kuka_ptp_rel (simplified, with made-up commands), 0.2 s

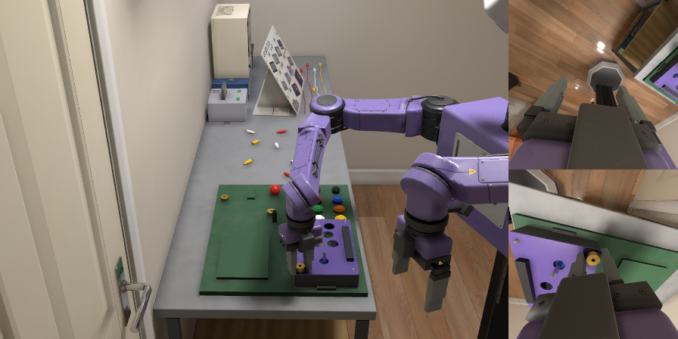R joints 87 41 82 101 -65 -97 -4, 496 -142 74, 0 0 -100, 100 6 0, 32. L joints 162 42 30 112 -18 -93 65, 439 242 307, 0 0 -100, 0 -100 0, 94. Torso joints 743. Base. Camera 939 897 982, -27 -83 -49, -95 32 -2

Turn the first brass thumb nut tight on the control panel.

R: PTP_REL {A1 -2.58, A2 0.29, A3 2.84, A4 0.05, A5 -0.66, A6 -1.99, A7 -23.86}
L: PTP_REL {A1 -0.11, A2 0.04, A3 -0.03, A4 0.10, A5 -0.20, A6 0.20, A7 -0.02}
SET_torso({t1 1.3})
